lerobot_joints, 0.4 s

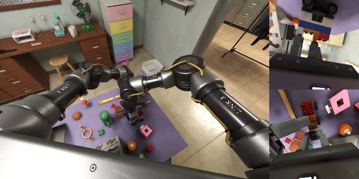R joints 83 -16 -114 88 -67 -7 68, 382 81 113, 1 1 -100, -81 -58 -1, 31. L joints 71 5 -114 48 -72 64 165, 421 50 121, -72 -52 -45, 59 -81 0, 0. Torso joints 817. Base. Camera 122 12 751, 60 10 -80, 16 -99 0
{"right_j1.pos": 82.5, "right_j2.pos": -15.7, "right_j3.pos": -114.4, "right_j4.pos": 88.2, "right_j5.pos": -67.2, "right_j6.pos": -6.9, "right_j7.pos": 68.5, "right_grip.pos": 28, "left_j1.pos": 70.7, "left_j2.pos": 5.3, "left_j3.pos": -113.9, "left_j4.pos": 48.4, "left_j5.pos": -71.6, "left_j6.pos": 63.8, "left_j7.pos": 165.3, "left_grip.pos": 0, "t1.pos": 817.4, "forward.pos": 0.0, "left.pos": 0.0, "turn_left.pos": 0.0}

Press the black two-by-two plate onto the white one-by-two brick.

{"right_j1.pos": 81.9, "right_j2.pos": -15.7, "right_j3.pos": -114.9, "right_j4.pos": 87.2, "right_j5.pos": -66.9, "right_j6.pos": -6.8, "right_j7.pos": 67.7, "right_grip.pos": 0, "left_j1.pos": 70.8, "left_j2.pos": 5.2, "left_j3.pos": -114.2, "left_j4.pos": 48.2, "left_j5.pos": -71.5, "left_j6.pos": 64.1, "left_j7.pos": 165.3, "left_grip.pos": 0, "t1.pos": 816.7, "forward.pos": 0.0, "left.pos": 0.0, "turn_left.pos": 0.0}
